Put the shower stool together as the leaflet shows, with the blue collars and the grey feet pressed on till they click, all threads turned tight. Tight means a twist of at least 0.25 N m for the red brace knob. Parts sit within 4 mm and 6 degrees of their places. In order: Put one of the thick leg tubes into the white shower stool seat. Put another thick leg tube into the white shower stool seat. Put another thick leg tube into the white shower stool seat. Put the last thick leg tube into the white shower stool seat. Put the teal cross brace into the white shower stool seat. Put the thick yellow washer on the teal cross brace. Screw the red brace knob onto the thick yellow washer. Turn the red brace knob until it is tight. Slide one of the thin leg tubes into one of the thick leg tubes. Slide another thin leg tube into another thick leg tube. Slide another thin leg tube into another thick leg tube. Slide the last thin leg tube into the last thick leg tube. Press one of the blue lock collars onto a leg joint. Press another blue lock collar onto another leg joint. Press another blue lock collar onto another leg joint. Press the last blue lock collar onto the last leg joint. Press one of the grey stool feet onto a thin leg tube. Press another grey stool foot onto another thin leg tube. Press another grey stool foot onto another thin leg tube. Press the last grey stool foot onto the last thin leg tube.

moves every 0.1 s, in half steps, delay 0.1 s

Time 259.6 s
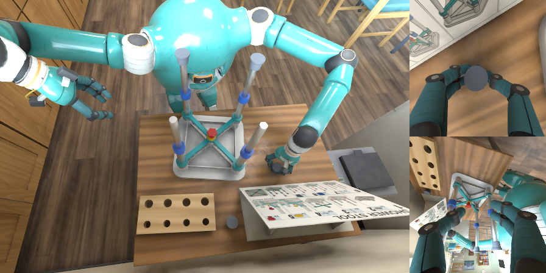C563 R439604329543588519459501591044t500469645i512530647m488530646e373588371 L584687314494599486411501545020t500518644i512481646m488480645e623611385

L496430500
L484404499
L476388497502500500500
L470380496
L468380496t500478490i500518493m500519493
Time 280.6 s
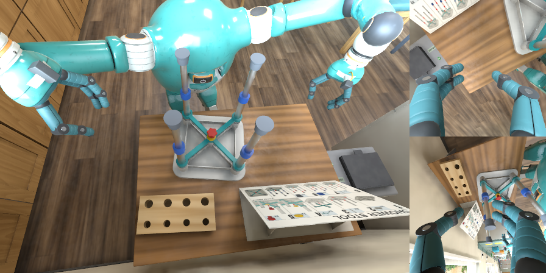C563 R447584308538592497510499600052t500465645i512534647m488534646e385585344 L607623356492599485411500545051t500534645i512467647m488467646e634586433

hold
hold
hold
hold
hold
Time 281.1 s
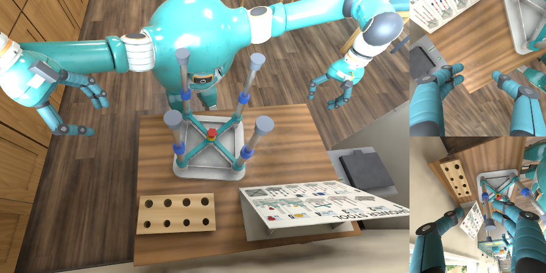C563 R447584308538592497510499600052t500465645i512534647m488534646e385585344 L607623356492599485411500545051t500534645i512467647m488467646e634586433

done
